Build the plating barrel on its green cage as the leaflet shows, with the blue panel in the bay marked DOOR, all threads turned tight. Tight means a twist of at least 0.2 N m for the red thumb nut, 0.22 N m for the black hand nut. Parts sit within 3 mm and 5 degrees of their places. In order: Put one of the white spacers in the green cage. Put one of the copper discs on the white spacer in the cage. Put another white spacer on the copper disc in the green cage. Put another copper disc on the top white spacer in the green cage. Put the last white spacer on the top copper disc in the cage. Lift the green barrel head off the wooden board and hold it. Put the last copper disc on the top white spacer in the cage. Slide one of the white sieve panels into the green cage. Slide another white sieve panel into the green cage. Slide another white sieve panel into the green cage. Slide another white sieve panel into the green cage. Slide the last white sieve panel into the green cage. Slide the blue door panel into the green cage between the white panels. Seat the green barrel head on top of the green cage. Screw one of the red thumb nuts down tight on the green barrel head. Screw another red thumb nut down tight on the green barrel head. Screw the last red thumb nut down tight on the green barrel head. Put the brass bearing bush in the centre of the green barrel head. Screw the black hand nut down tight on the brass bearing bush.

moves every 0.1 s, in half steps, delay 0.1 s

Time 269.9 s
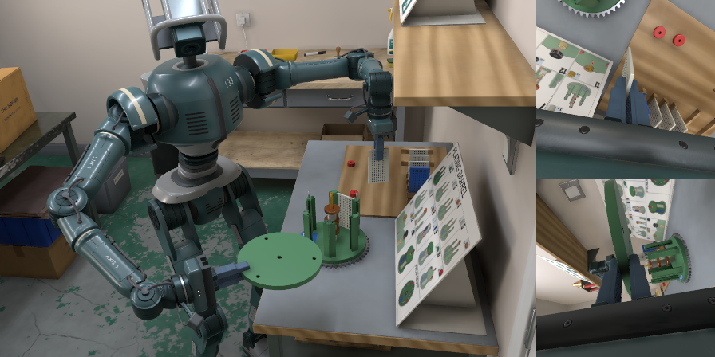C530 R475676467593501537499600500012e375650497 L562671570501600499497501600003e563630646

L401480471501480502500e499484452
L401480471501480502500
L400480469500480500500
L402482470500480500500
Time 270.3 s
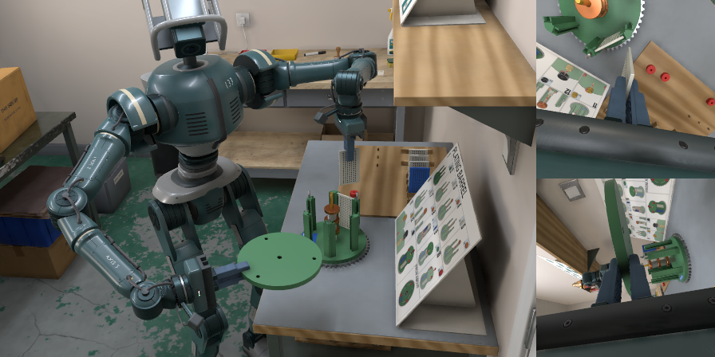C530 R475676467593501537499600500012e375650497 L540667563500600499482501598003e563627635

L415484475499482503500
L434486483499486503500
L463492490
L488498497500498500500
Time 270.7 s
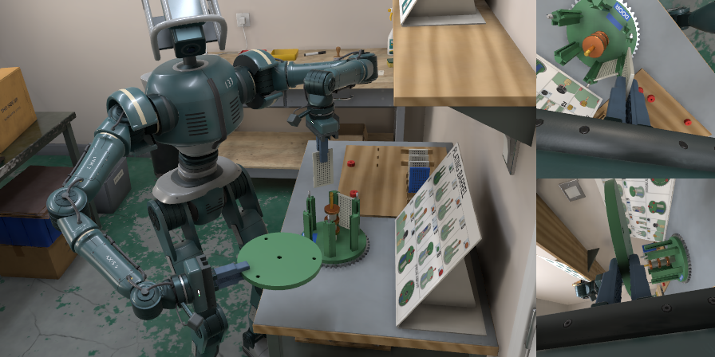C530 R475676467593501537499600500012e374650497 L523664558500600499470501595003e561624623

hold
hold
L502522499
L502540499
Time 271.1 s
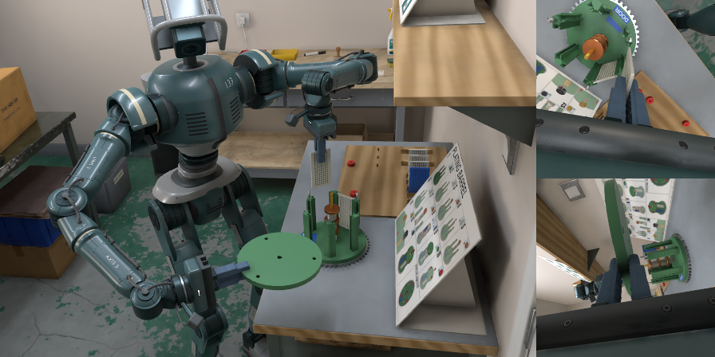C530 R475676467593501537499600500012e374650497 L523664558500600499470501595003e561624621

L503538501
L501526502
L500520500
L500518500
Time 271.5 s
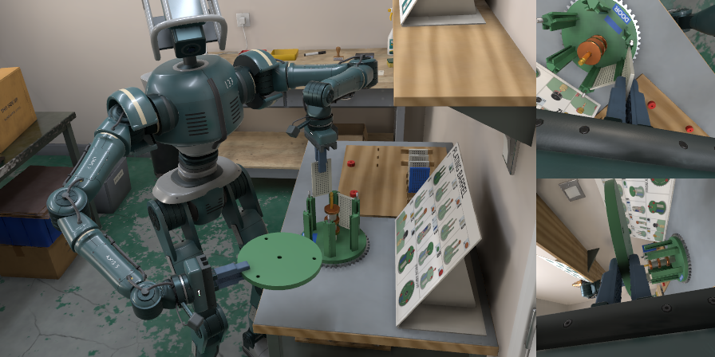C530 R475676467593501537499600500012e374650497 L523672558500600499470501595003e561627622

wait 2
L500500500
hold
L500504500
L500528500
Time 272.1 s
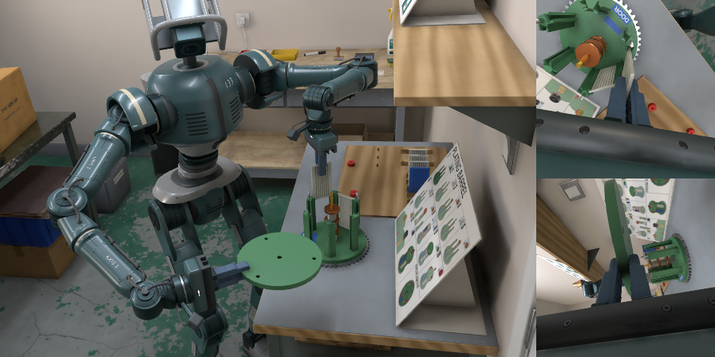C530 R475676467593501537499600500012e374650497 L523674558500600499470501595003e561629622

L500556500
L500574500
L500578500e499530503
Re501506502 L500570500e501524502
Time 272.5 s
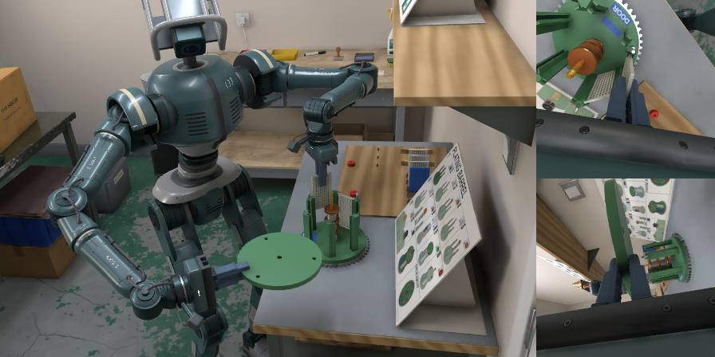C530 R475676467593501537499600500012e374650497 L523684558500600499470501595003e561634622

L501558502
L500540500
L502524499
L500512500
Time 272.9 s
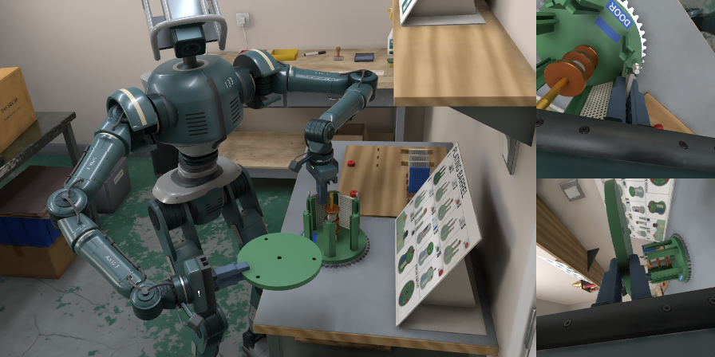C530 R475676467593501537499600500012e374650498 L523697557500600499470501595003e561639623

hold
hold
L503502501500500500513
hold
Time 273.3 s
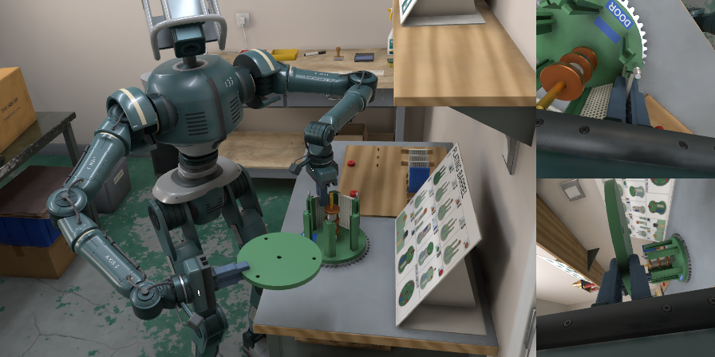C530 R475676467593501537499600500012e374650498 L523698557500600499470501595004e561639622

L500502500
hold
L500480500
L503450501
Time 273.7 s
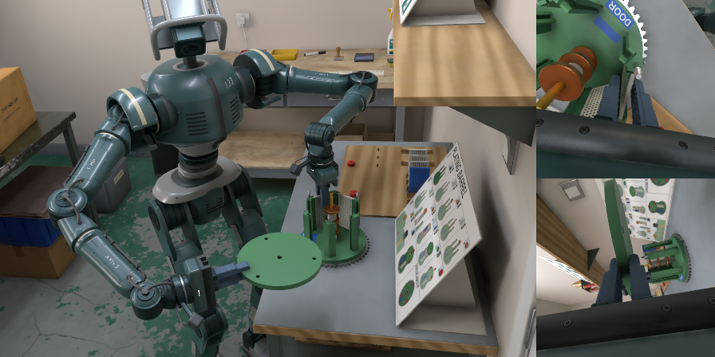C530 R475676467593501537499600500012e374650498 L523699558500600499470501595016e561639623

L523438512498504501506
L557454532500512500500
L582470545500516500500
L590480548500516500500
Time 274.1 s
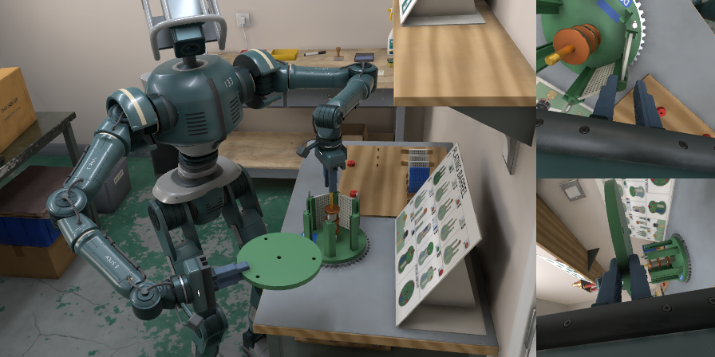C530 R475676467593501537499600500012e374650498 L532688562500600499475501597022e562635629

L593486550500516500500
L592492548502516499500
L595496549502518499500
L593500550500520500500
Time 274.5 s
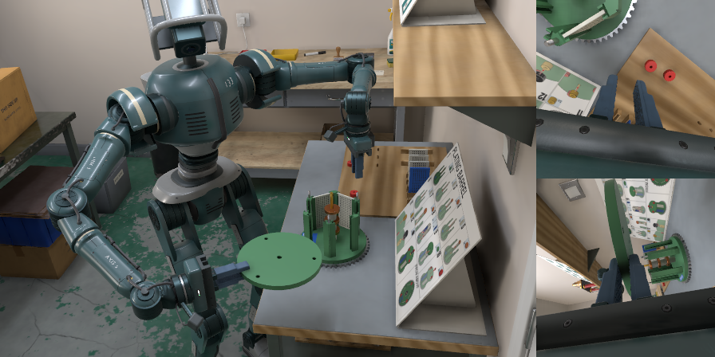C530 R475676467593501537499600500012e374650498 L552685573500600499488501599022e563633646

L593504550500520500500
L594508551499520498500e492492543
L593510550501518497500
L595508549499518498500
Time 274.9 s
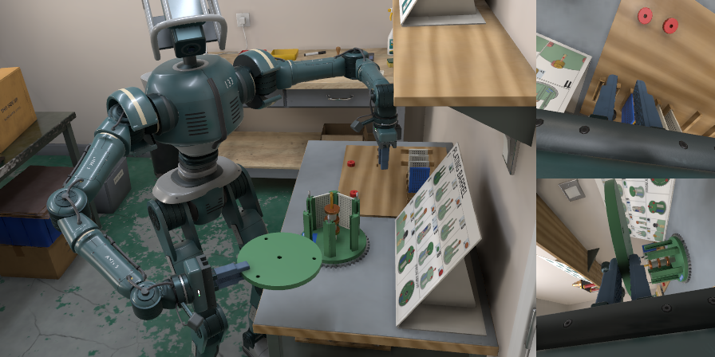C530 R475676467593501537499600500012e374650498 L573686584500600499503501600022e561632658

L595508549500520500500
L593508550502518499500
L584508545501516497500
L573508538499514498500
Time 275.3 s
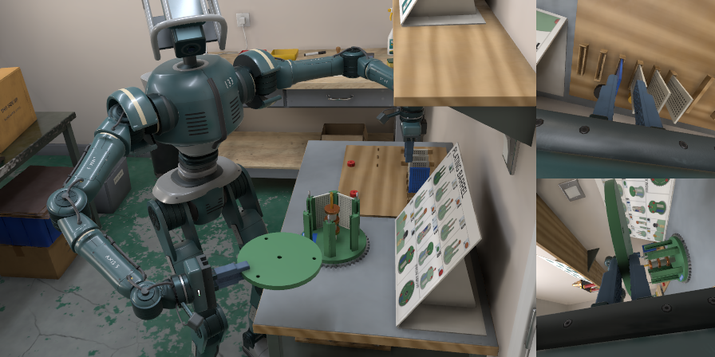C530 R475676467593501537499600500012e374650498 L594688595500600499516501599022e560633662

L549504527500510500500
L520502511
hold
hold
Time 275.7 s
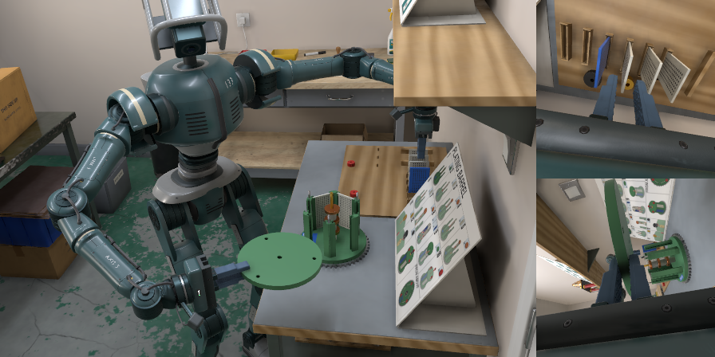C530 R475676467593501537499600500012e374650498 L602689600500600499522501598022e560633662

hold
hold
L499524503
L497548503
L497556503
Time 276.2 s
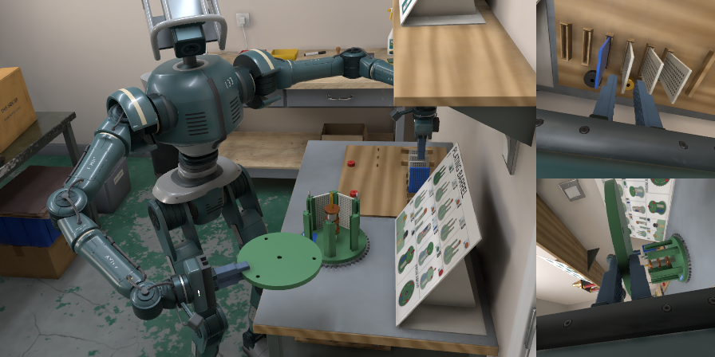C530 R475676467593501537499600500012e374650498 L602691600500600499522501598022e560633662

L498550501
L500530500
L500510500
hold
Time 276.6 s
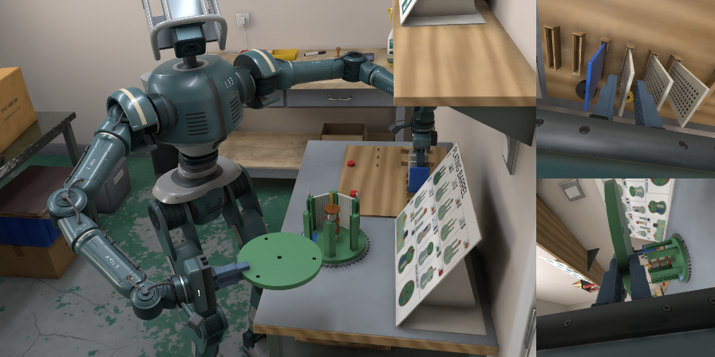C530 R475676467593501537499600500012e374650498 L602701600500600499522501598022e560636662

L500500500499500498478
hold
hold
hold
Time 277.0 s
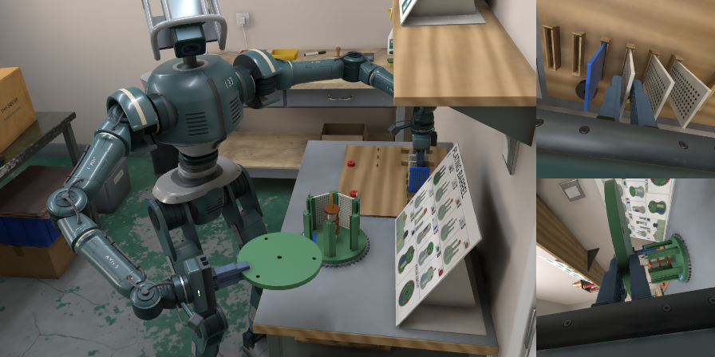C530 R475676467593501537499600500012e374650498 L602701600501600499522501598008e560636662

hold
hold
L500472500
L496448502
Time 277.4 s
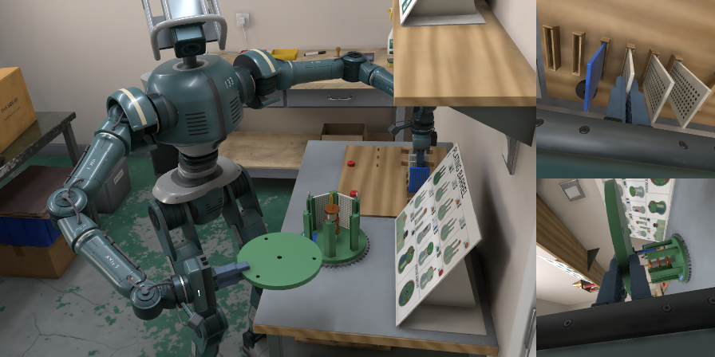C530 R475676467593501537499600500012e374650498 L602701600501600499522501598003e560636662

L473446507500502500500
L446456512501506502500
L423464509501508502500
L410468499500510500500
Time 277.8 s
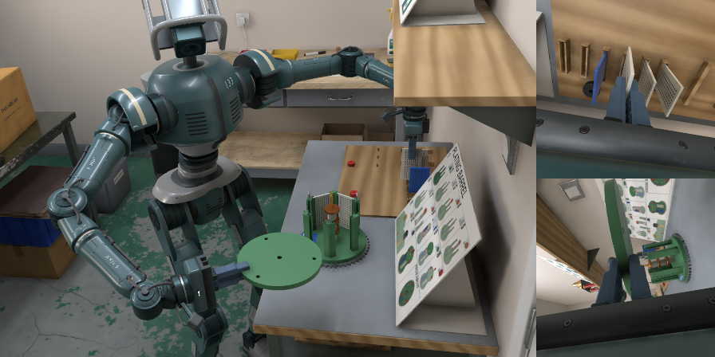C530 R475676467593501537499600500012e374650498 L594689602501600499525501597003e558633667

L408466478500514500500
L414464456501514502500
Re500500500 L421464438501514502500e517490458
L431462429499514503500e520486444
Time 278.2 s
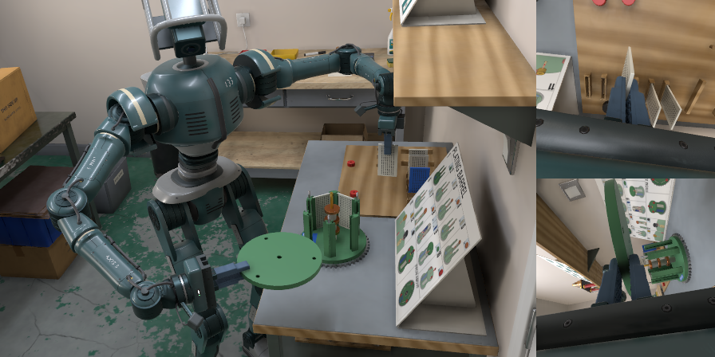C530 R475676467593501537499600500012e374650498 L575682595501600499534500594003e557632670

L434460428501512502500
L434462426500512500500
L434464426500512500500
L436464427500512500500
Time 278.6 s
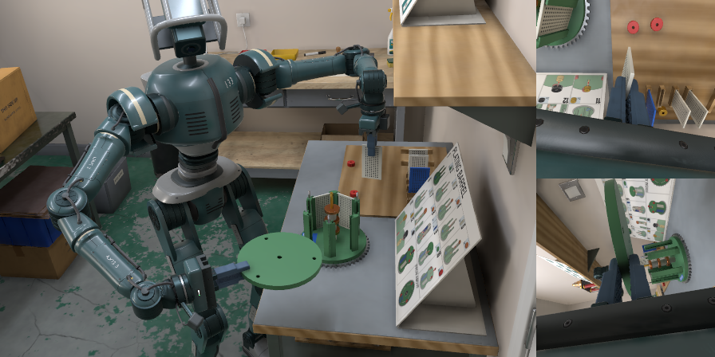C530 R475676467593501537499600500012e374650497 L560673579501600499543500590003e562630656

L436462427498512501500
L434462426498512501500e500476413
L436462425500512500500
L436462427500512500500
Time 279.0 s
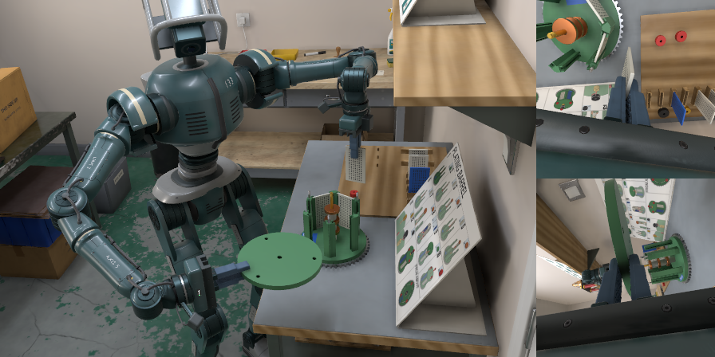C530 R475676467593501537499600500012e375650497 L545665562501600499551500586003e563626637

L436462427498512501500
L436464427498512501500
L434464426500514500500e466460415
L434468428500514500500e460452421
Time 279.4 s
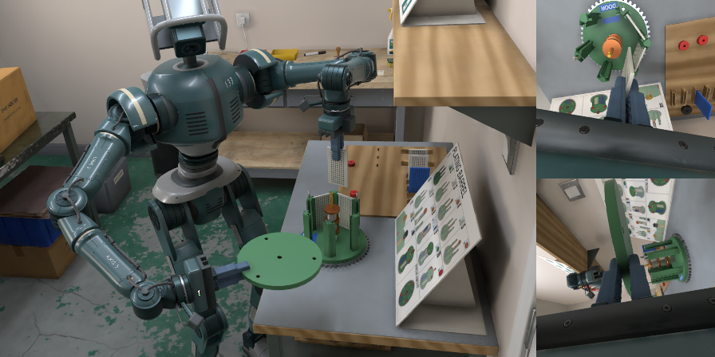C530 R475676467593501537499600500012e374650497 L529656544500600499560500580003e557618612

L436488427498514501500e459474424
L441516434498512501500e462498431
L462544457500508500500
L483556481
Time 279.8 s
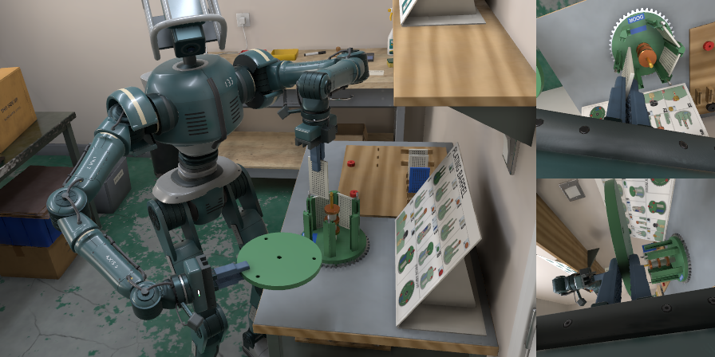C530 R475676467593501537499600500012e374650497 L518657531500600500567500574003e550615600

L496538495
L500514500
hold
hold
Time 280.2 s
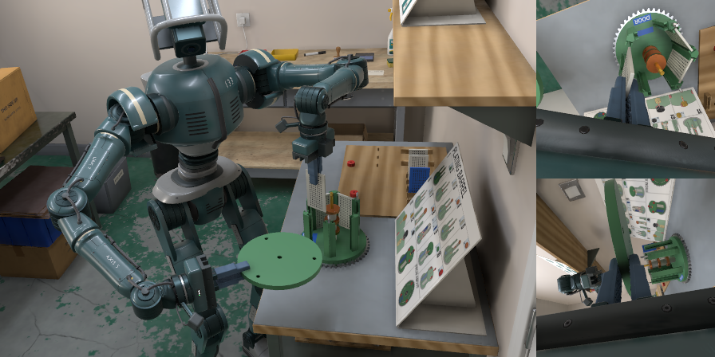C530 R475676467593501537499600500012e375650497 L517663530500600499567500574003e549619597

L500520500
L498538501
L498536501
L501524502
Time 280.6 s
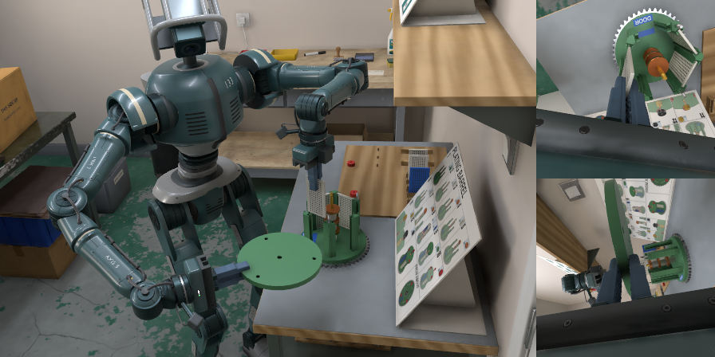C530 R475676467593501537499600500012e374650497 L517669530500600499567500574003e550621597

L501520502
L500518500
hold
L500502500
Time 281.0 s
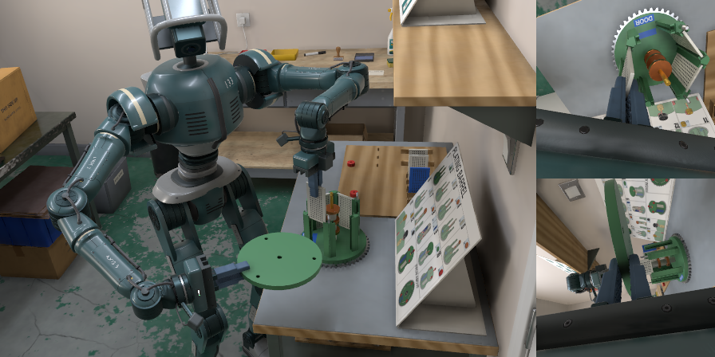C530 R475676467593501537499600500012e374650497 L517673530500600499567500574003e550623597

hold
hold
L500528500
L500558500
L500574500
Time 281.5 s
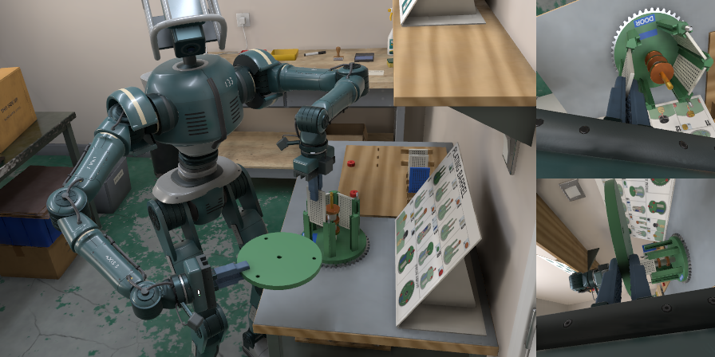C530 R475676467593501537499600500012e374650497 L517677530500600499567500574003e550624597

L500580500
L500572500
L500556500
L500540500
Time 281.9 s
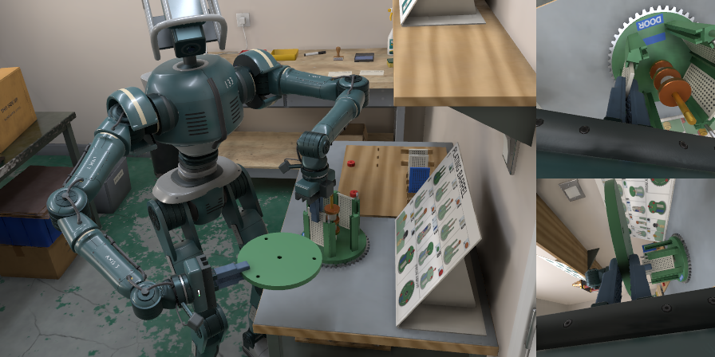C530 R475676467593501537499600500012e374650497 L517693529500600499567500574003e550633597

L500526500
L500512500
hold
hold
